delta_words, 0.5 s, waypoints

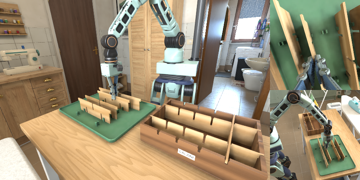R -123 289 682, 0 100 0, -61 0 -79, 4. Base. Camera 364, -1 36 93, 100 4 0

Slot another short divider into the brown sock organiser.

R right 9 up 81 near 9 cw 3 close 4 B500500500
